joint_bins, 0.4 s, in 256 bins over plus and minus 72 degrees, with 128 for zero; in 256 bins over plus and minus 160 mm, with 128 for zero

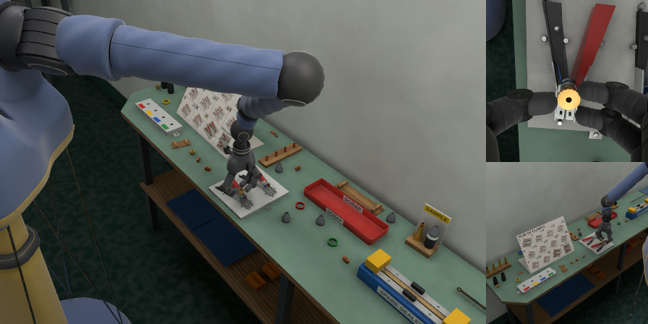R joints 47 89 -90 115 -50 -18 148, 390 -626 55, 0 0 -100, 78 -62 0, 19, tips 0 -22 158, 15 20 161, -15 20 161. Torso joints 911. Base. Camera -801 -862 1163, 77 15 -63, 21 -98 2

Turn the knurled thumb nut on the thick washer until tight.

126 128 131 128 128 128 54 32 128 128 128 128 128 128 128 128 128 128 128 128 128
